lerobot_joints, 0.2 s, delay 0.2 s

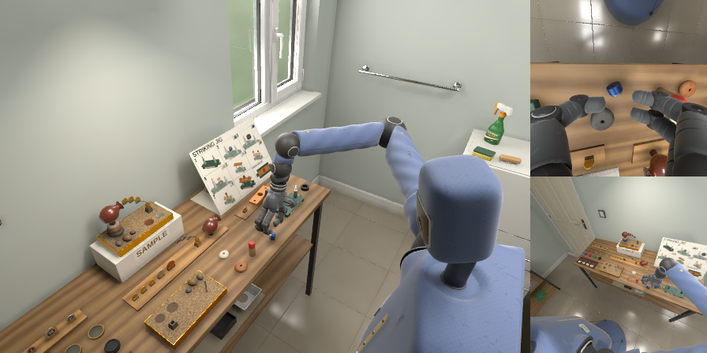R joints 97 63 -90 121 -82 11 63, 642 -311 54, 2 22 -98, 6 97 22, 38, tips 0 -31 159, 15 29 160, -15 29 160. Torso joints 563. Base. Camera 120 515 995, 45 -68 -58, -83 -55 0
{"j1.pos": 96.5, "j2.pos": 62.5, "j3.pos": -90.3, "j4.pos": 120.6, "j5.pos": -82.0, "j6.pos": 10.7, "j7.pos": 63.2, "grip.pos": 25, "thumb_x.pos": 0.0, "thumb_y.pos": -30.9, "thumb_z.pos": 158.9, "index_x.pos": 15.2, "index_y.pos": 29.0, "index_z.pos": 160.1, "middle_x.pos": -15.2, "middle_y.pos": 29.5, "middle_z.pos": 160.3, "t1.pos": 562.7, "forward.pos": 0.0, "left.pos": 0.0, "turn_left.pos": 0.0}

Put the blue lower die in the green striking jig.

{"j1.pos": 105.7, "j2.pos": 55.2, "j3.pos": -103.7, "j4.pos": 120.6, "j5.pos": -83.6, "j6.pos": 8.4, "j7.pos": 57.5, "grip.pos": 25, "thumb_x.pos": 0.0, "thumb_y.pos": -30.8, "thumb_z.pos": 158.9, "index_x.pos": 15.2, "index_y.pos": 28.8, "index_z.pos": 160.1, "middle_x.pos": -15.2, "middle_y.pos": 29.9, "middle_z.pos": 160.4, "t1.pos": 565.5, "forward.pos": 0.0, "left.pos": 0.0, "turn_left.pos": 0.0}
